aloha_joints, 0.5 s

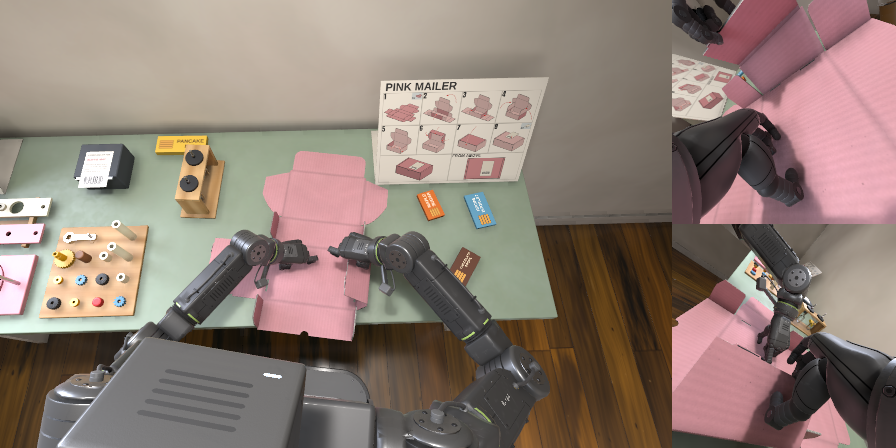R joints 24 41 -45 107 70 -55 -36, 430 -87 118, 4 13 -99, 28 95 14, 27, tips 13 12 90, 13 68 92, 5 37 62, -8 34 56, -18 33 50. L joints 15 18 -37 86 49 -60 -46, 440 43 1, 1 -1 -100, -32 95 -1, 28, tips 13 -12 91, 13 -68 91, 5 -36 62, -8 -34 56, -18 -33 50. Torso joints 894. Base. Camera 133 -88 1042, 39 4 -92, 10 -100 0
[0.266, 0.311, -0.639, 1.496, 0.854, -1.042, -0.800, 0.35, 0.013, -0.012, 0.091, 0.013, -0.068, 0.091, 0.005, -0.036, 0.062, -0.008, -0.034, 0.056, -0.018, -0.033, 0.050, 0.414, 0.719, -0.784, 1.873, 1.221, -0.968, -0.627, 0.34, 0.013, 0.012, 0.090, 0.013, 0.068, 0.092, 0.005, 0.037, 0.062, -0.008, 0.034, 0.056, -0.018, 0.033, 0.050, 0.894, 0.000, 0.000, 0.000]

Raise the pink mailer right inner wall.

[0.266, 0.306, -0.641, 1.463, 0.862, -1.027, -0.821, 0.37, 0.012, -0.010, 0.091, 0.012, -0.069, 0.093, 0.006, -0.036, 0.062, -0.008, -0.034, 0.055, -0.018, -0.032, 0.050, 0.399, 0.906, -0.677, 1.862, 1.536, -1.034, -0.907, 0.35, 0.013, 0.011, 0.090, 0.013, 0.068, 0.092, 0.005, 0.037, 0.062, -0.008, 0.034, 0.056, -0.018, 0.033, 0.050, 0.893, 0.000, 0.000, 0.000]
